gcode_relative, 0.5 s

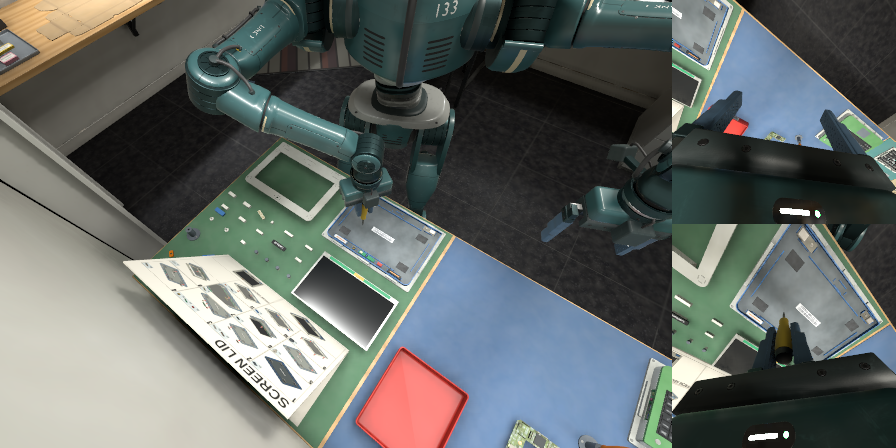R 352 -33 124, 1 0 -100, -52 85 0, 19. L 437 368 292, 0 0 -100, 0 100 0, 110. Base. Camera 755 20 802, -45 -15 -88, -23 97 -4

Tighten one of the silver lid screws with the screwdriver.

T1 G91 G1 X-27.6 Y120.9 Z-4.1 A-0.3 B0.2 C36.1 S0.0
